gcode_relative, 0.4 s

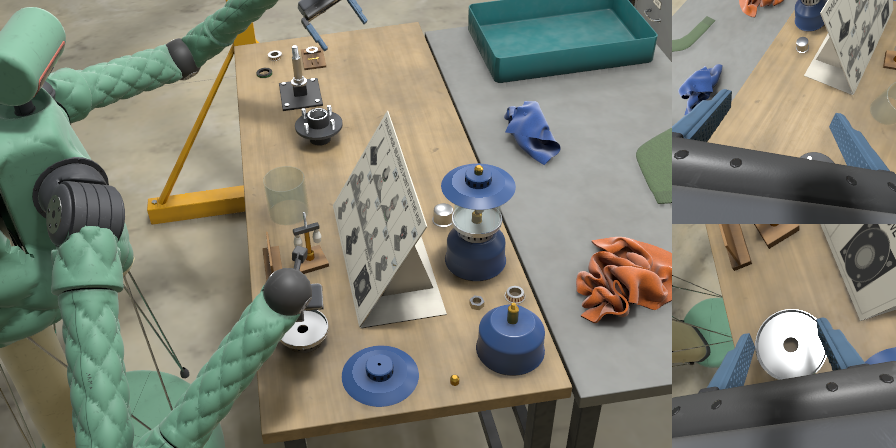R 395 -511 111, 30 54 -79, 88 -48 0, 70. L 837 29 351, 19 -72 -66, -95 3 -31, 110. Camera -63 -1667 1388, 33 68 -65, 86 -50 -8

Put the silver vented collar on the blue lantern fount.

T1 G91 G1 X-1.0 Y-0.4 Z-7.9
T2 G91 G1 X0.0 Y-0.6 Z0.0
